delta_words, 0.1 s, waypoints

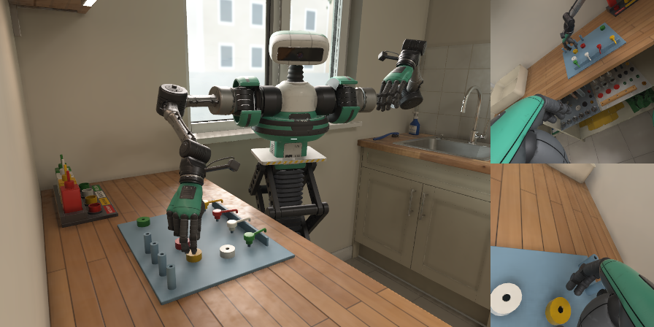R -123 385 716, 0 100 0, -9 0 -100, 49, tips 15 15 124, 24 78 125, 7 79 125, -10 40 66, -22 40 60. L 491 101 1144, 0 100 0, 75 0 66, 96, tips 15 12 123, 21 -106 124, 4 -106 125, -13 -107 122, -28 -104 102. Base. Camera 438, 0 26 97, 100 0 0

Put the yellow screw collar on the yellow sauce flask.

R right 1 down 11 near 1t500499500i500500500m500501500r500500500l500500500 L right 0 tipaway 0 B500500500
